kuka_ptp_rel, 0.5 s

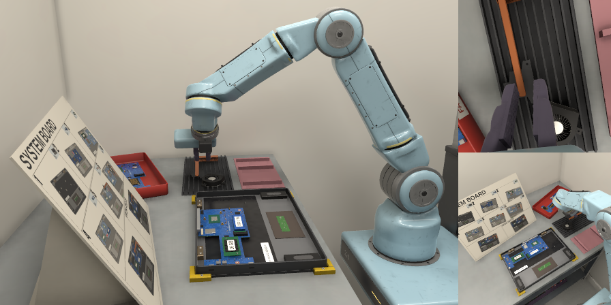R joints 1 25 -9 100 -52 66 -97, 543 -169 923, -2 -52 -85, -100 3 0, 18. Torso joints 372. Camera 575 886 1257, -8 -95 -29, -100 9 -2

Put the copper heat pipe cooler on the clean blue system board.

PTP_REL {A1 7.41, A2 4.34, A3 -0.66, A4 -5.82, A5 2.26, A6 -3.61, A7 -6.62}
